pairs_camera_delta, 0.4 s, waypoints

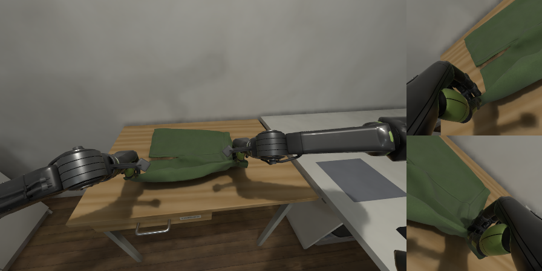R 131 97 556, -2 73 68, -17 -68 72, 0, tips 16 48 121, 19 58 126, 4 53 124, -13 51 122, -28 52 109. L -230 134 484, -2 73 69, 11 68 -72, 0, tips 16 -45 121, 20 -59 125, 4 -55 124, -13 -52 122, -27 -54 110. Base. Head -6 38. Camera 1324, 0 -79 -61

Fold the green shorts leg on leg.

R: position x=+3 y=-9 z=-27 rotation rx=+0.7 ry=+0.2 rz=+0.2 thumb thumb_x=+3 thumb_y=+21 thumb_z=-11 index index_x=+0 index_y=-19 index_z=-8 middle middle_x=+1 middle_y=-5 middle_z=-2 ring ring_x=+0 ring_y=+0 ring_z=+0 little little_x=+0 little_y=+0 little_z=+0 | L: position x=+2 y=-14 z=-28 rotation rx=+0.6 ry=+0.1 rz=-0.2 thumb thumb_x=+3 thumb_y=-21 thumb_z=-11 index index_x=+0 index_y=+17 index_z=-7 middle middle_x=+1 middle_y=+5 middle_z=-2 ring ring_x=+0 ring_y=+0 ring_z=+0 little little_x=+0 little_y=+0 little_z=+0 | base forward=+0 left=+0 turn_left=+0.0
